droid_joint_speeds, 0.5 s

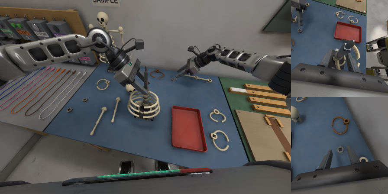R joints 76 43 -94 54 -51 56 -73, 601 -250 63, 25 59 -77, 92 -39 0, 46. L joints 83 34 -85 105 -70 61 -40, 383 -23 185, -17 -62 -77, -96 27 0, 45. Torso joints 406. Base. Head -4 53. Camera 114 -5 471, 60 -4 -80, -6 -100 0

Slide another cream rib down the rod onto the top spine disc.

[0.00, 0.00, 0.00, 0.00, 0.00, 0.00, 0.00, 0.58, 0.03, 0.11, 0.06, 0.00, 0.10, 0.10, -0.09, 0.59, 0.000, 0.000, 0.000, 0.000, 0.00, 0.00]
